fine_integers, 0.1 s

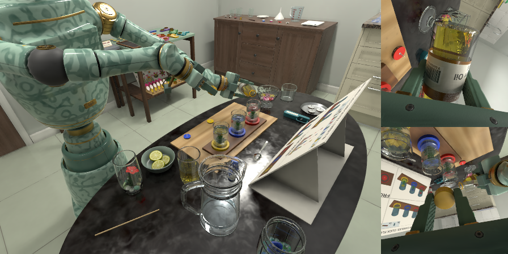R 638 160 964, 46 58 -67, -78 62 0, 29. L 701 431 854, 75 56 -34, 13 37 92, 51. Base. Camera 931 -473 1300, -42 70 -58, 87 49 -5
63815,16046,96403,-10216,21219,4561,2921,70140,43149,85386,7476,20256,12739,5088,0,0,0

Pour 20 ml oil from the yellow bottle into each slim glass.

63789,16016,96437,-10212,21215,4563,0,69908,43116,86323,8133,20316,13370,4546,4,-2,1
